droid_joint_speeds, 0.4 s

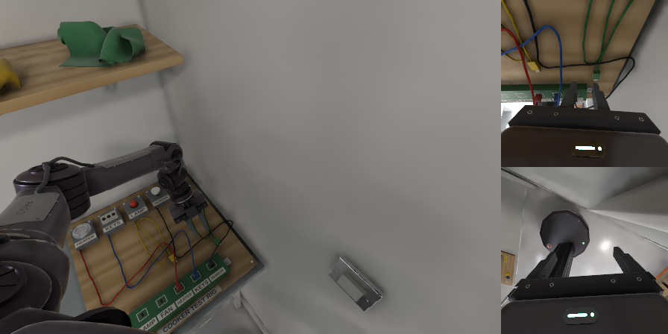R joints -60 4 2 137 -14 -76 16, 167 -217 105, 0 0 -100, 0 -100 0, 110. L joints 52 51 -75 56 -75 14 -34, 443 349 77, -18 -40 -90, 84 -54 8, 29. Torso joints 945. Base. Head 23 46. Camera 128 34 796, 64 27 -72, 39 -92 0

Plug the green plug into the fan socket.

[-0.01, 0.02, -0.01, 0.00, 0.01, 0.01, 0.02, 0.00, 0.20, -0.29, -0.29, -0.56, -0.15, 0.31, -0.02, 0.74, 0.002, 0.000, 0.000, 0.000, 0.00, 0.00]
